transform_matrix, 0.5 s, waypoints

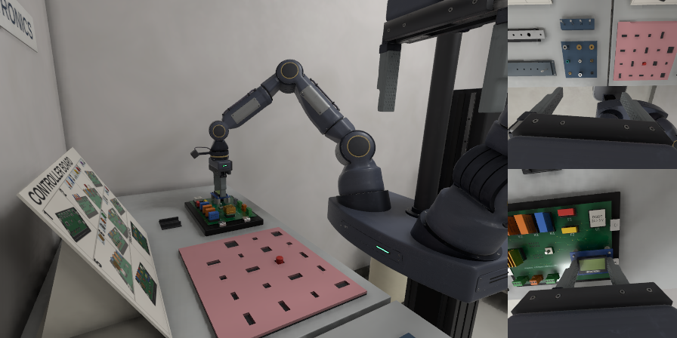R 467 -423 54, 0 0 -100, 10 -100 0, 53. L 392 289 358, 0 0 -100, 0 -100 0, 110. Base. Camera 686 510 347, -35 -91 -21, -94 35 1
right matrix: 0.995 0.098 -0.002 0.467 0.098 -0.995 -0.001 -0.423 -0.002 0.001 -1.000 0.054; gripper: 0.053
left matrix: 1.000 0.000 -0.002 0.392 0.000 -1.000 0.000 0.289 -0.002 0.000 -1.000 0.358; gripper: 0.110
base: 0.000 0.000 0.000

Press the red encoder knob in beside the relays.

right matrix: 0.995 0.098 -0.003 0.467 0.098 -0.995 -0.001 -0.422 -0.003 0.000 -1.000 0.066; gripper: 0.068
left matrix: 1.000 0.000 -0.001 0.392 0.000 -1.000 0.000 0.289 -0.001 0.000 -1.000 0.358
